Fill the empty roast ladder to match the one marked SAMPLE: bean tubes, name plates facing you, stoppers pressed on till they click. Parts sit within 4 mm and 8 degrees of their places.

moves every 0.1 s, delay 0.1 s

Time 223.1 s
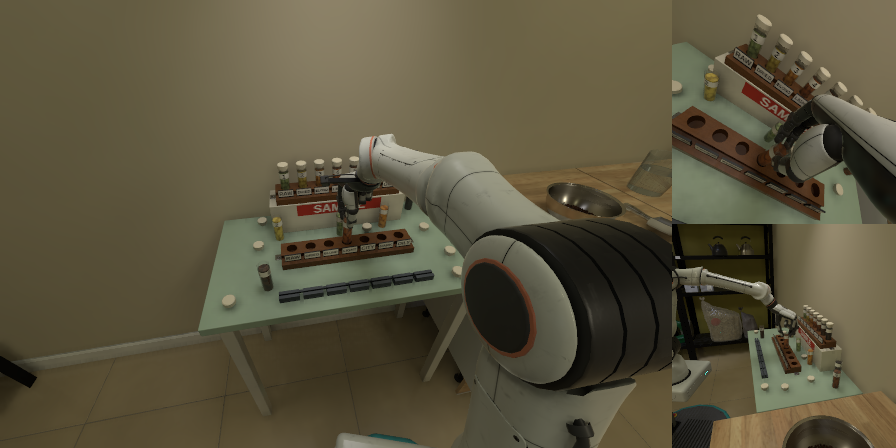C538 R510619414498600501481499598022t521544676i534588678m509588678r486560580l469559572e540536282 E507538

R500503499
R501504499
R501504499
R501504499
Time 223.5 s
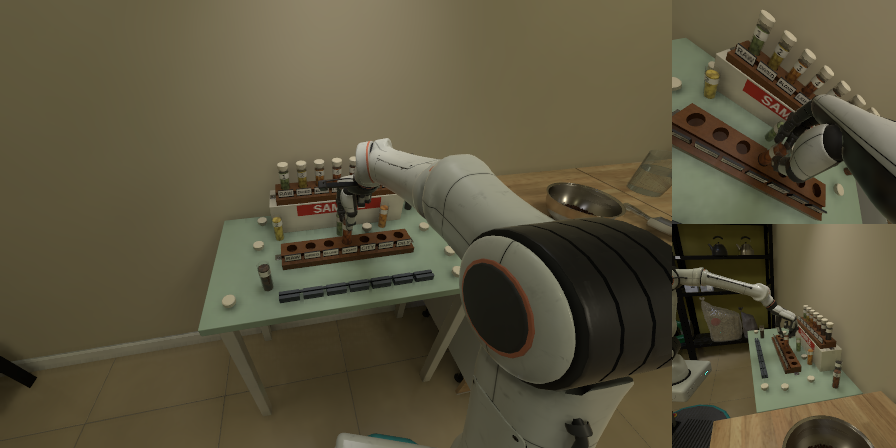C538 R510621414499600502481498598022t521544677i534588678m508587678r485561579l469559572e540536282 E507538

R501504499
R500504498
R500504498
R501503499
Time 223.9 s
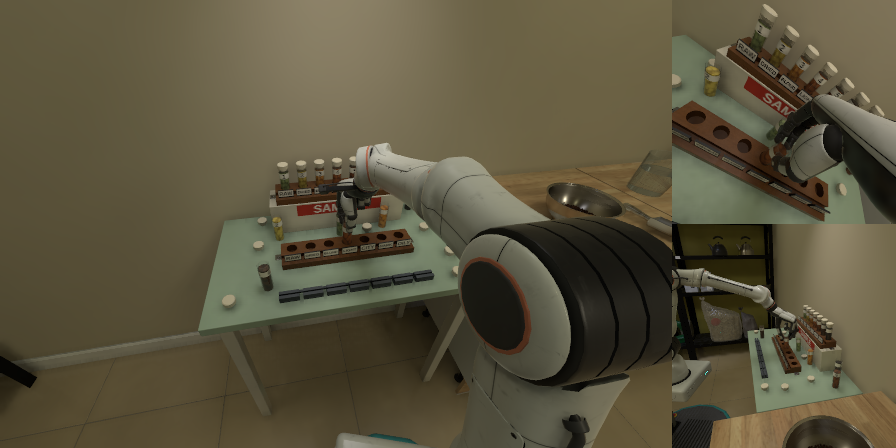C538 R510624414499600502481498598022t521544677i534588678m508587678r485561579l469559572e540536282 E507538

R501504499
R501503499
hold
hold
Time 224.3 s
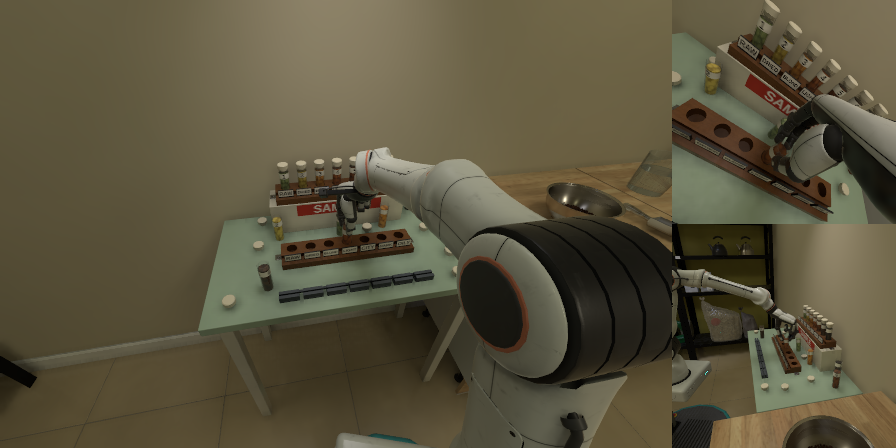C538 R510626414499600502481498598022t521544677i534588678m508587678r485561579l469559572e540537283 E507538

hold
hold
hold
R501498498
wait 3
Rt501512497i499494498m500495498
Rt500499500i500499500m500499500
Ri500501500m500501500
